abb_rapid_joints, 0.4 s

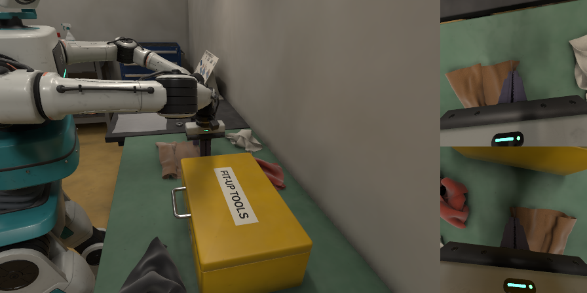R joints 87 9 -106 68 93 -73 -19, 523 -31 17, 0 0 -100, -98 20 0, 2. L joints 90 23 -111 68 -82 70 122, 560 163 17, 0 0 -100, 98 -21 0, 2. Torso joints 359. Base. Camera 215 -765 511, 40 79 -46, 90 -43 3
T_ROB_R: MoveAbsJ [86.6,8.7,-105.9,68.1,92.9,-73.4,-18.8], vmax, fine, tool0;
T_ROB_R: g_MoveTo 2.4;
T_ROB_L: MoveAbsJ [89.6,23.1,-110.9,68.4,-82.3,70.3,121.9], vmax, fine, tool0;
T_ROB_L: g_MoveTo 2.1;
Set_torso [359.3];
Set_base [0.0,0.0,0.0];

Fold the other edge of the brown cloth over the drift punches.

T_ROB_R: MoveAbsJ [89.8,10.3,-105.2,73.6,93.0,-75.1,-15.2], vmax, fine, tool0;
T_ROB_R: g_MoveTo 4.4;
T_ROB_L: MoveAbsJ [92.9,26.2,-110.5,74.7,-82.8,71.2,124.9], vmax, fine, tool0;
T_ROB_L: g_MoveTo 0.0;
Set_torso [366.4];
